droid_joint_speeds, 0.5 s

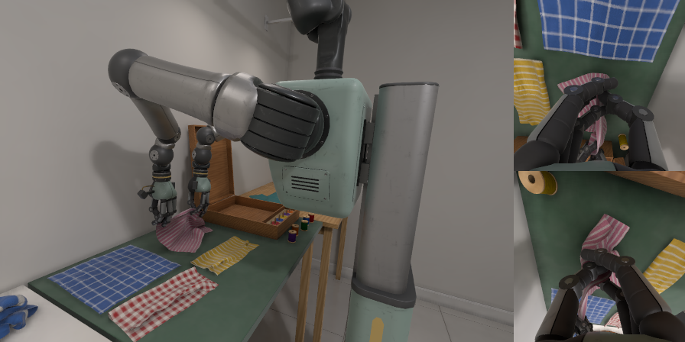R joints 106 26 -125 93 -56 16 -43, 569 -141 92, 0 10 -99, -94 -33 -3, 0, tips 0 5 140, 23 -16 138, 0 17 152, -23 -13 140. L joints 108 6 -126 84 -58 22 -10, 567 38 106, -1 0 -100, 100 2 -1, 0, tips 0 7 139, 23 16 138, 0 -5 148, -23 15 138. Torso joints 734. Base. Camera -90 622 437, 45 -88 -16, -88 -47 5

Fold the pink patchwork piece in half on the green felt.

[-0.04, -0.07, 0.01, -0.12, -0.05, 0.01, 0.11, 1.00, 0.000, 0.000, 0.000, 0.000, 0.000, 0.000, 0.000, 0.000, 0.000, 0.000, 0.000, 0.000, -0.03, -0.05, -0.03, -0.15, 0.01, 0.05, -0.07, 1.00, 0.000, 0.000, 0.000, 0.000, 0.000, 0.000, 0.000, 0.000, 0.000, 0.000, 0.000, 0.000, 0.000, 0.000, 0.000, 0.000]
